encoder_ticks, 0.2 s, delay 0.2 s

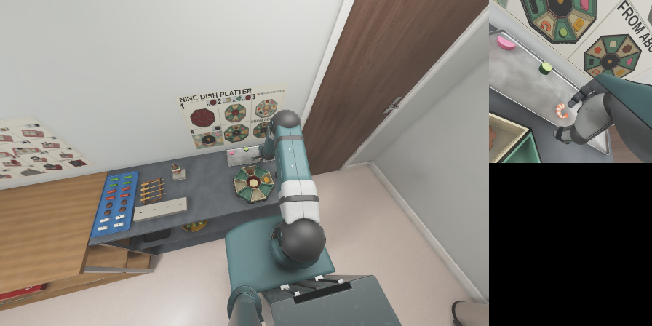R joints 10 70 94 -23 0, 640 -87 73, 4 0 -100, 98 -18 4, 28, tips 15 17 124, 15 77 126, 7 43 74. Torso joints 865. Base. Camera 10 159 985, 55 -11 -83, -20 -98 0
2162,2849,3114,1782,2052,28,15,17,124,15,77,126,7,43,74,865,0,0,2048

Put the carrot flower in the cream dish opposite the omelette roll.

2232,2941,2850,1959,1851,28,15,17,124,15,77,126,7,43,74,865,0,0,2048
